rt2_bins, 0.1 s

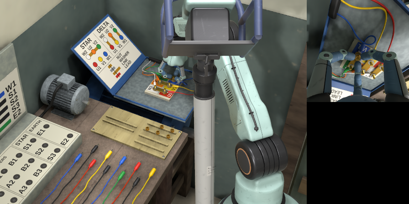R 585 -1 28, 1 0 -100, -66 75 -1, 16, tips 0 -16 132, 14 8 133, -14 8 132. Base. Camera -847 685 1344, 68 -28 -67, -37 -93 2

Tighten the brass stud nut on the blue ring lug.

0 128 128 128 128 128 127 243 128 130 128 126 127 128 130 127 128 128 128 128
